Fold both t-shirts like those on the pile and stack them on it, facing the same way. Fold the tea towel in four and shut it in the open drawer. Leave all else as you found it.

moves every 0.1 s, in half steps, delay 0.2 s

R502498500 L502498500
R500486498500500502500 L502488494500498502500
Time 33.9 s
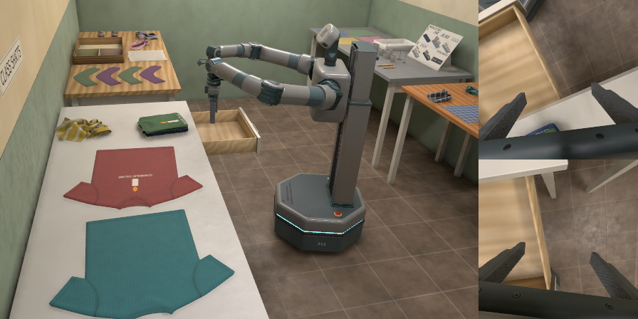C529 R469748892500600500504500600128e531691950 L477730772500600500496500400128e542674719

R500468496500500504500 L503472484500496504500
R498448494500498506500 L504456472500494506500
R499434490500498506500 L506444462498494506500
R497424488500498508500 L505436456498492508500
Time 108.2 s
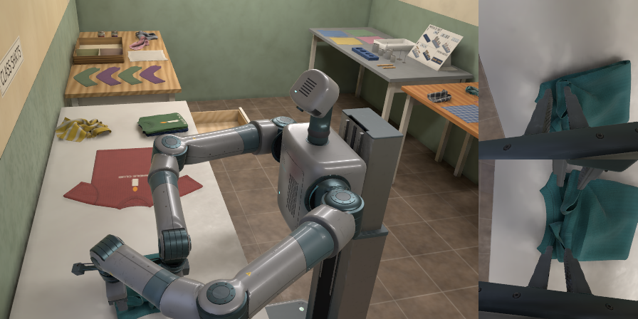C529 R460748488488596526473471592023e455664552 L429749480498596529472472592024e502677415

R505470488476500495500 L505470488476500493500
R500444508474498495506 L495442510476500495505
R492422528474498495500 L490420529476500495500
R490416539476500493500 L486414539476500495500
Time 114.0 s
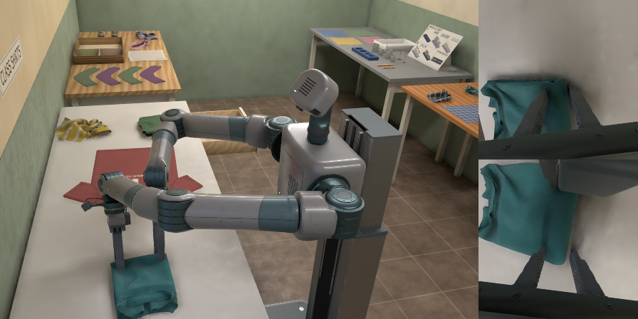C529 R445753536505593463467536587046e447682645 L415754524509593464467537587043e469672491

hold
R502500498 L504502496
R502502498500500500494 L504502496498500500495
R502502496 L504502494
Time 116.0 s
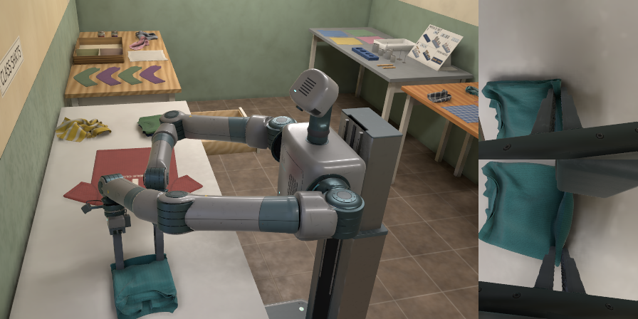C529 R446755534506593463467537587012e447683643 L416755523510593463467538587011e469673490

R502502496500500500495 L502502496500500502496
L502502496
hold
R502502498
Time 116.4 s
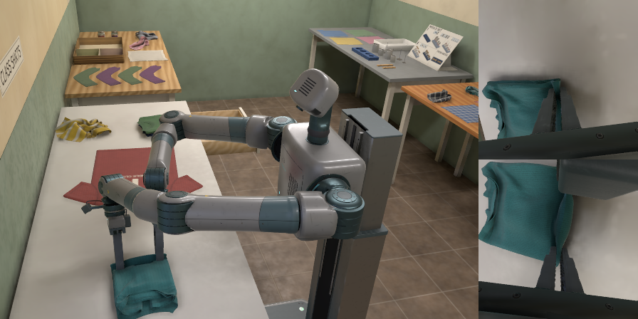C529 R446754534506593463467537587009e446683643 L416755523509593463467538587009e469673489

L502502496500500500495
R504504498 L502502496500500500495
hold
R502504498
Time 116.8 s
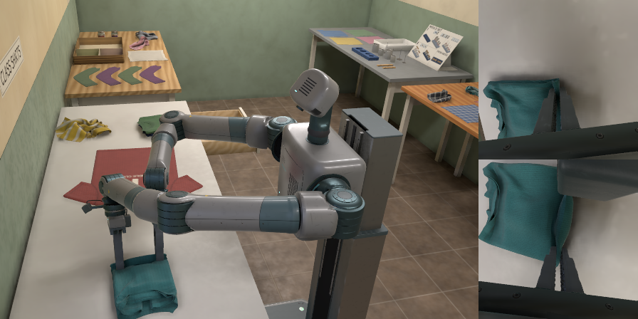C529 R446754534506593463467537587009e446683643 L416755522509592463467538587008e469673489

R502502498 L502504500
hold
hold
L502504500
R504502500 L502502500
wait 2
R502502500
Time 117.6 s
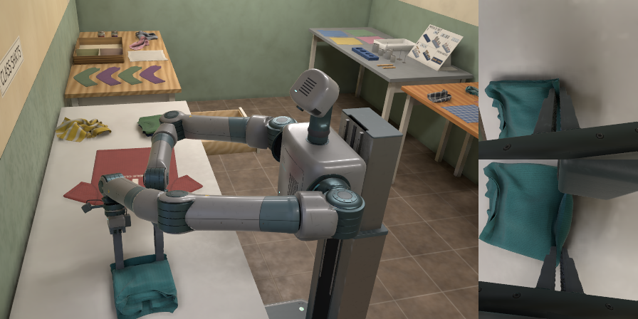C529 R446754534506593463467537587009e446683643 L416754522509592462467538586007e469673489

hold
hold
hold
hold
hold
hold
hold
hold
hold
hold
hold
hold
hold
hold
hold
hold
hold
hold
hold
hold
hold
hold
L502502500
hold
L502504500
L502504500502500500500
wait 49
R506486492506498498500 L504488494508498494500
R509470486510496497500 L507472488517496489500
R509456478512496497500 L509456482519496491500
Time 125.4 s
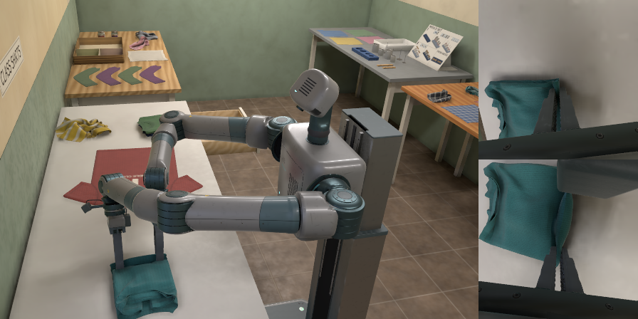C529 R446754534506593463467537587009e446683643 L416754522509592463467538586007e469673489

R511448477512498499500 L509446477516498497500
R511442477512500503500 L511442479514500501500
R511440479512500505500 L511440477512500503500
R511440477512500505500 L511440477512500503500
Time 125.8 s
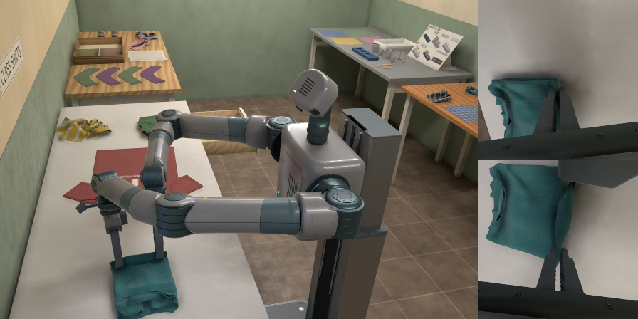C529 R447749531508594468466533588008e444678637 L417749520514595471467532589007e470670483

R511438477512500505500 L511438475512498505500e511460445
R511434475512500503500 L511432475512498505500
R514428473514500503500e493436444 L512428471512498505500
R514420469514500505500e496430438 L514420469514500505500
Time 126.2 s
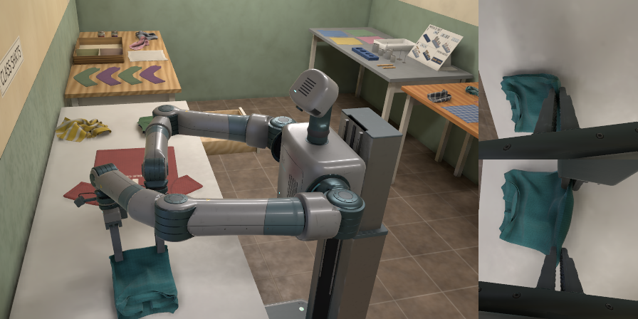C529 R448739527505597474465526590008e442671629 L418739516512597477467525591007e471664473

R516414467514498505500 L514416465514498505500
R516408465514498505500 L516408463514498505500
R516406463514498505500 L516406461514496505500
R516404463514498507500 L518404461514496505500e530458440
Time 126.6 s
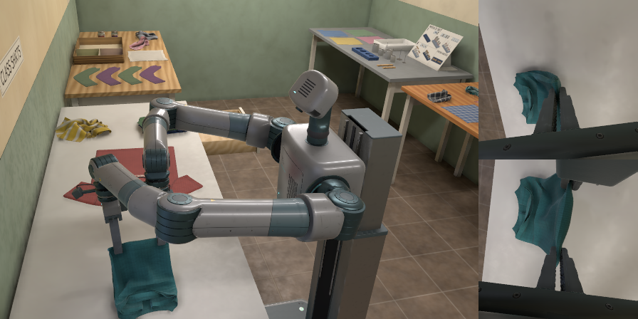C529 R450726523503598482465518592008e441659619 L420727511509598485465518592007e474657462

R516406465514496507500 L518404461514496505500e529456446
R516408467514496505500 L516406461512496505500e529458452
R514412471512496505500 L516410465512496505500e528462458
R511420475512496505500 L514420469512496503500e526468463
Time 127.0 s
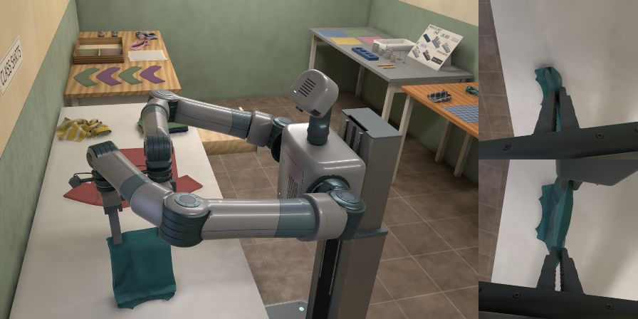C529 R452713517501599488463511592008e442647608 L422713506507599491463511592007e479649451

R511428479510496505500 L511428475510496503500
R509440484508494504500 L509442480508494502500
R506454492506494502500 L507452486506494502500
R504466498506494502500 L507464490506494502500
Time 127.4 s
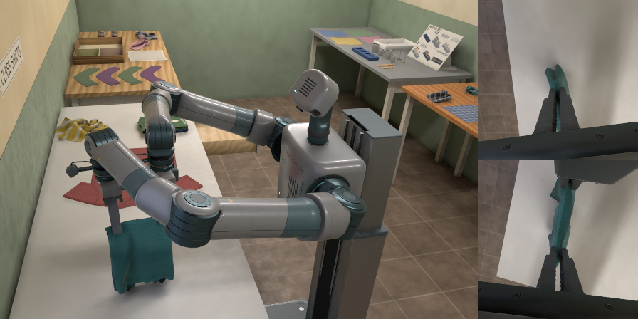C529 R454697512498600496461503592008e446637598 L424698499504600499461503592007e484643444

R502474502506494502500 L504472494504494502500
R500478504504492502500 L504478496504492502500
R500480506504492502500 L502480496504492502500
R498480506504490502500 L502480496504490502500
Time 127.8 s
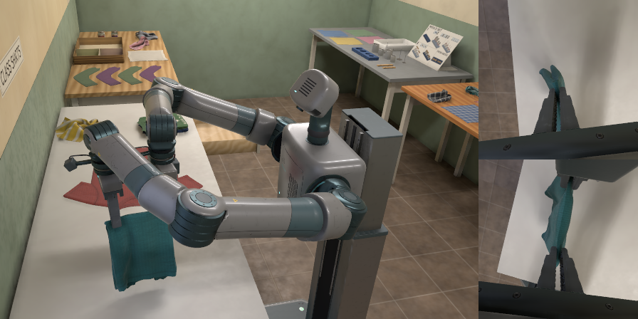C529 R454691511497600499457499590008e448633595 L425691497503600503458499591007e487640441

R498480506504490502500 L502480496504488502500
R496482506504488502500 L502482494504486502500
R496482508504486502500 L502482494504486502500
R494484508504484502500 L502482494504486502500
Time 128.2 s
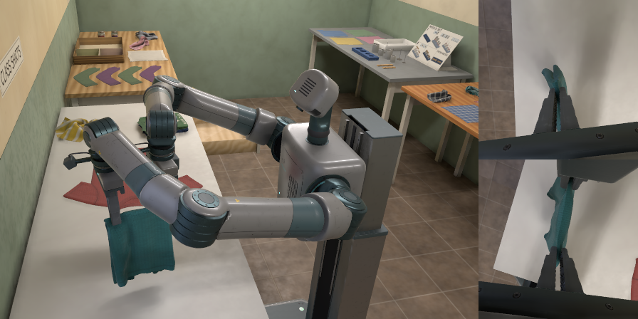C529 R454688511495600501453497588008e448631594 L425688496502600505453497588007e488639440

R491484510504484502500 L502482494502484502500
R491484510502484502500 L502484492502482502500
R489484509502482502500 L502484492502482502500
R489484509502480502500 L501484490504480502500
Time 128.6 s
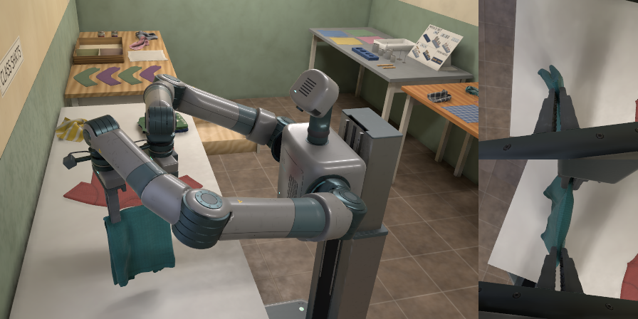C529 R453685512494600503446495584008e449630594 L425686495500600507447495585007e489638438

R487484509504480502500 L501484490504480502500
R487484509504478502500 L503486490502478502500
R485486509502478502500e502496504 L502486492502476502500e508488494
R485486509502476502500e505486510 L502486492502474502500
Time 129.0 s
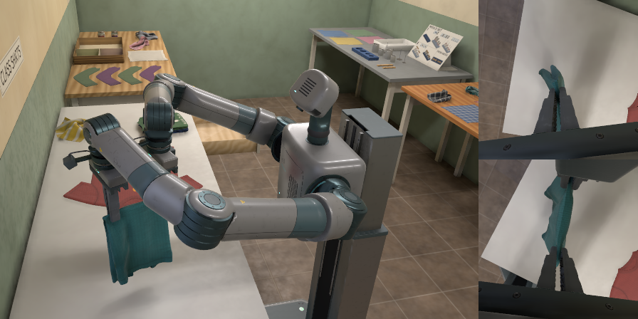C529 R450683514493600503437493577008e449629595 L425683493498600508437492577007e491637436

R483486511502474502500e509476513 L503484490502474502500
R481486511502474502500e507480510 L503486490502474502500
R479488511502472502500 L505486488502472502500
R477488509502472502500 L503488490502470502500
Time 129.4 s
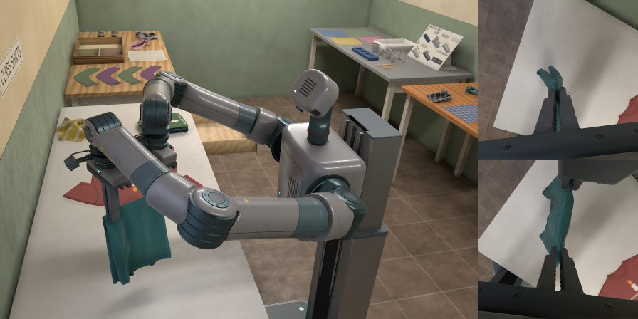C529 R447681515491600503427491568008e450627596 L425681492496600509427491568007e493635435

R477488511502470502500 L503488490502470502500
R475488511502470502500 L504488492500470502500
R473488510502468502500 L504488492500468502500
R473490508500468502500 L506488492500466502500
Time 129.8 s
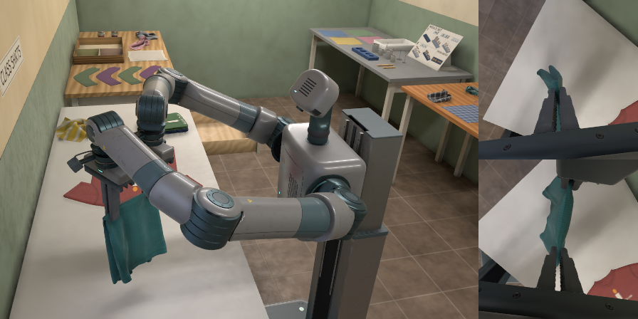C529 R444679516490599503417490555008e450626598 L426679490494599509417490555007e495634433

R471490508500466502500 L506490492502466500500
R470490506500466504500 L506490492502466500500
R468490506502464504500 L506492494502464500500
R468492506502464502500 L506490494500462502500e508486498
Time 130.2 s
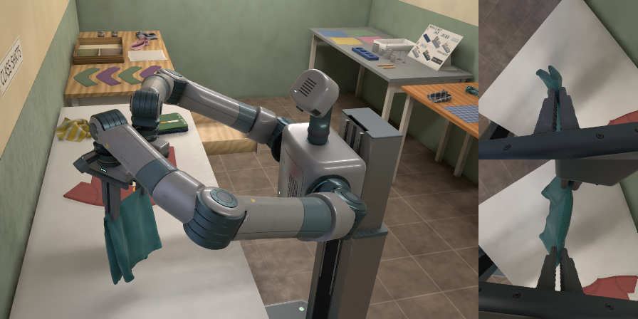C529 R439677517489599501409489539008e449628600 L426678488491599508408489539007e497632431

R466492506500462502500 L506490496500462502500e508484500
R466492506500462502500 L506490496500462502500
R464492504500460502500 L506492498500460502500
R462492502500460502500 L506492500500460502500
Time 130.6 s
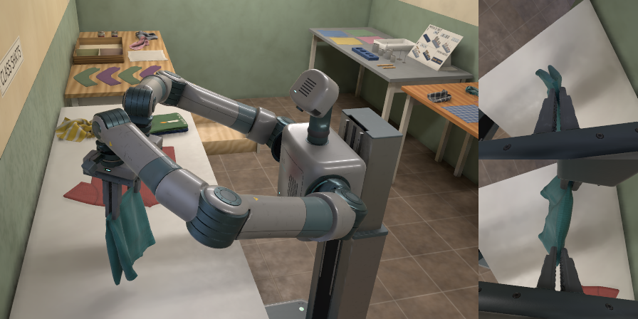C529 R433676518487599499403488519008e448629601 L427676487489599506402488518007e498630430

R460492500500458502500e496510500 L506492500500458500500
R460494500500458502500 L506494502500458500500
R458494498500456502500 L508494504500456500500
R458494498500456502500 L508494506500456500500
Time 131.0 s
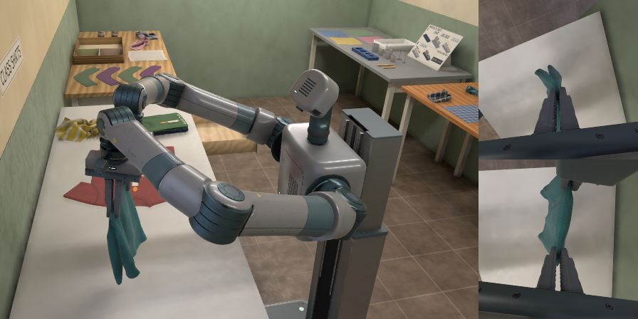C529 R427675518487599497401487499008e448631602 L427676486487599504401487499007e500628430

R458494496500456502500 L506494508500456500500e499482514
R458494494500454502500 L504494508500454500500
R456496491500454502500 L503494512500454502500
R457496489500452502500 L503496514498452500500
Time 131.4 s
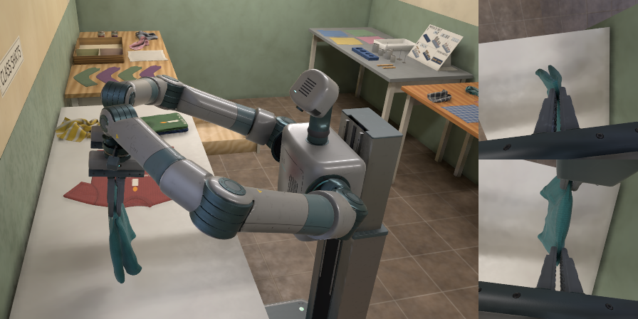C529 R419674518488599493405487471008e447633601 L428675487486599500405487471007e500626432

R455496489500452502500 L503494516498452500500
R457496487500450502500 L501496516500450500500
R457496485500450502500 L501496518500450500500
R459498484500450502500 L499498520500450500500e488486533
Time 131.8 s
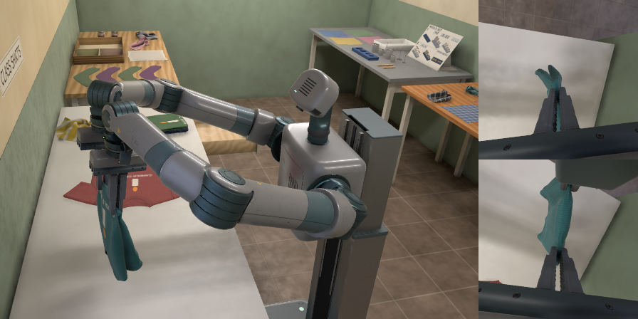C529 R411674516490599490416487447008e446635597 L428674489487599496416487447007e499622435

R461498482500452502500 L497496522500452500500
R473498488500464502500 L497496516500466500500
L499496510500480500500
hold
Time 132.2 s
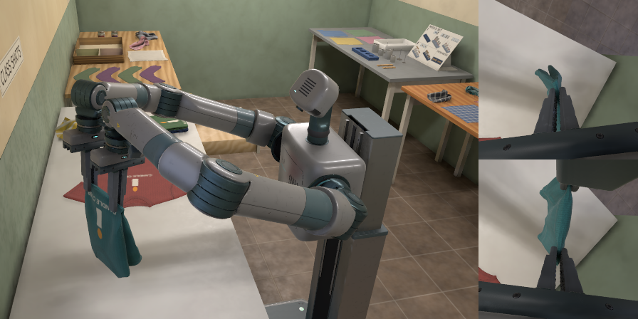C529 R404674513493599488435487425008e447637591 L428674492488599493435487425007e498620440

L504498502
R502498500
hold
hold
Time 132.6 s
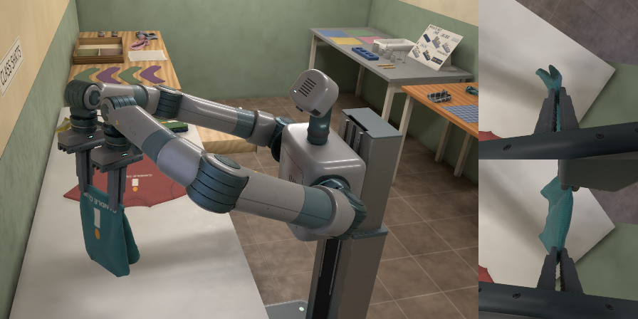C529 R402674512494599487442486420008e447637589 L427674493489599492442487420007e497619442

hold
hold
R504496504 L504498504
hold
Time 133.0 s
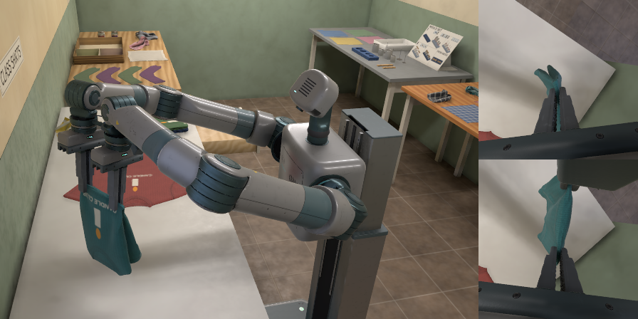C529 R402674512494599487441486420008e447637589 L427674493489599492441487420007e497619442

hold
R502498504
L502498502
hold
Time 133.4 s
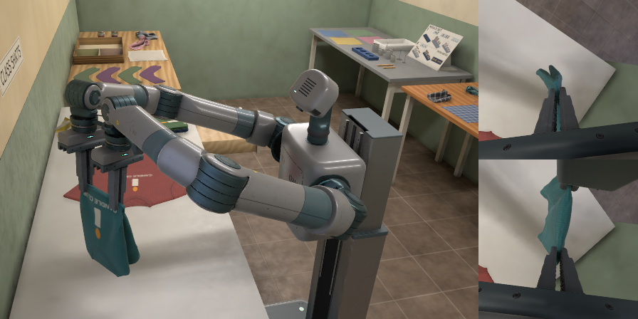C529 R402674512494599487441486420008e447637589 L428674493489599492441487420007e497619442

hold
hold
hold
hold
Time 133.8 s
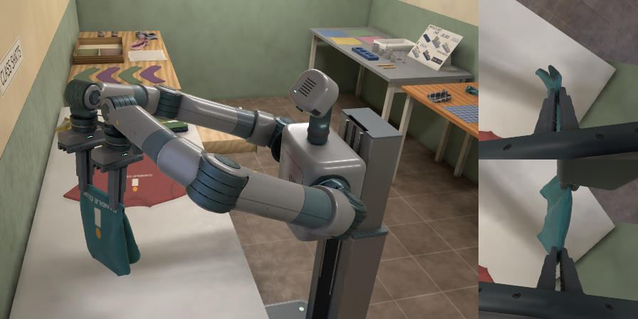C529 R402674512494599487441486420008e447637590 L427674493489599492441487420007e497619442

hold
hold
hold
hold
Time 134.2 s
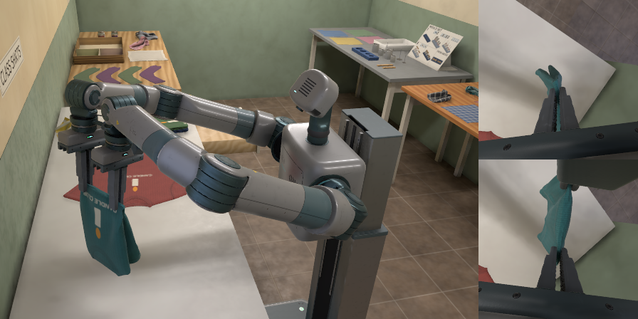C529 R402674512494599487441486420008e447637590 L427674493489599492441487420007e497619442

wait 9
B501496499
B502489496
B503482493
R499498510498500498500 B503475489
B504468486
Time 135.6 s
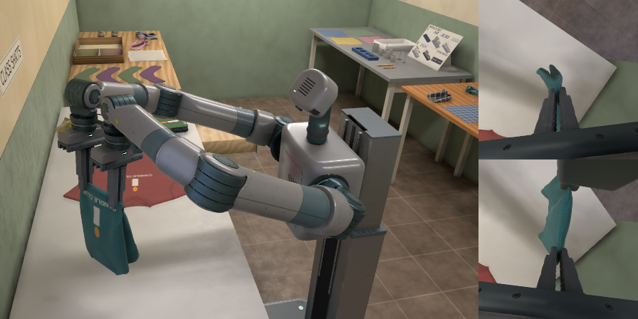C529 R401674515493599488441486421008e446637592 L426674496489599492441487420007e496619444

B505462484
B506456482
B507450480
B508446478
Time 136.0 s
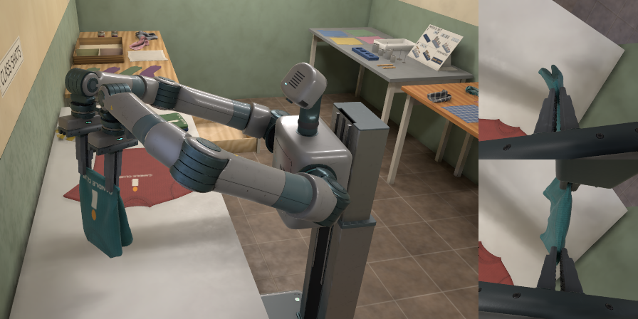C529 R394674538494599487437486423008e443637610 L418674518489599492437487423007e486619460

B508442475
B508437473
B508434473
B509431472
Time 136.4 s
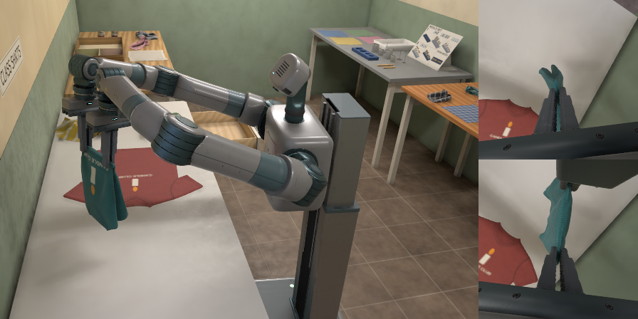C529 R384674573493599488432487428008e438637640 L407674551488599493432487428007e472619488

B509430471
B509429470
B509428470
B509428470
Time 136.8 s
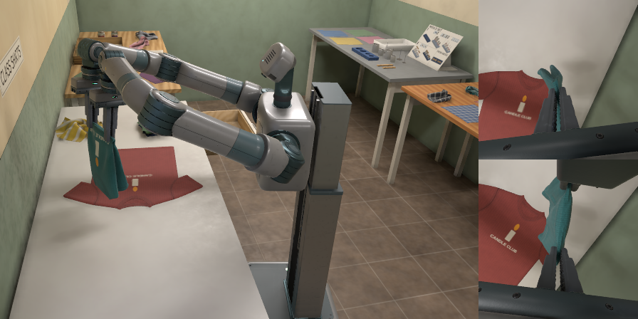C529 R376674619492599488426486434008e436637680 L397674595488599494426487434007e456619525

R504498502 B509430471
B509432471
B509434472
B508437474
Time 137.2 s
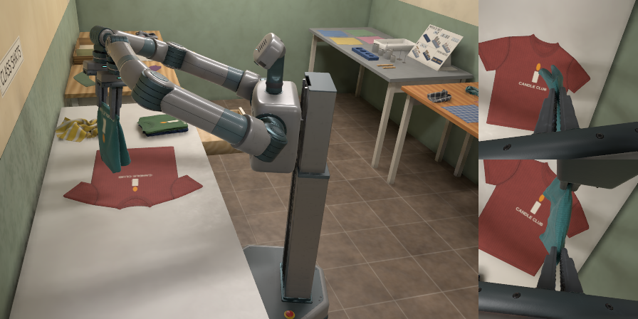C529 R371674666491599489421486441008e437637721 L390674641487599495421487441007e443619566

B507441476
B507446477
B507451479
B506457482
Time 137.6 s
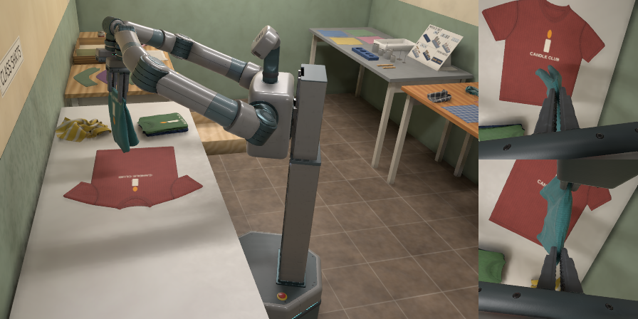C529 R371674703490599490417486446008e441637758 L388674676487599496417487446007e435619603

B505462485
B505468487
B504475489
B503483492
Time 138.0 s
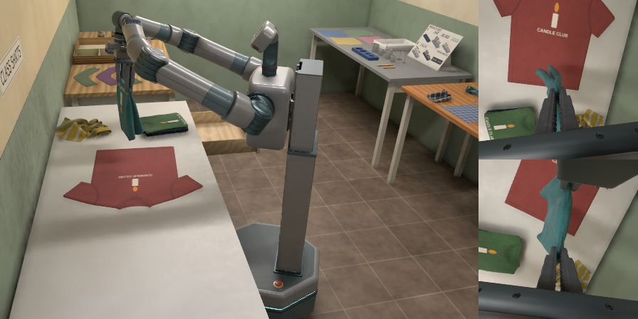C529 R373674735490599490414486452008e445637784 L388674707487599497414487451007e431619629

B501490495
B500496499
hold
hold
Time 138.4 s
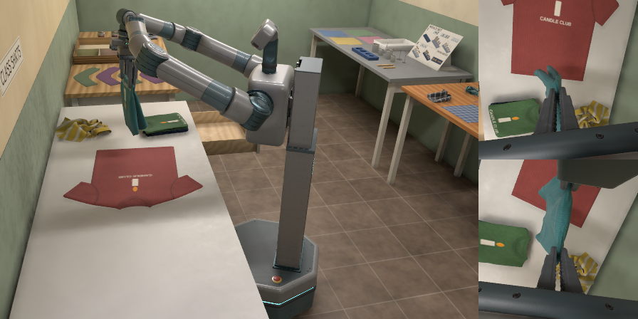C529 R374674746490599490413486454008e448637795 L389674718487599497413487453007e429619640

hold
hold
hold
hold
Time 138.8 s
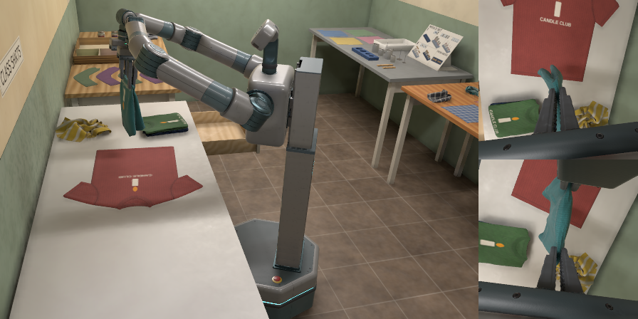C529 R374674745490599491413486453008e448637795 L389674717487599497413487453007e429619640

hold
hold
hold
hold
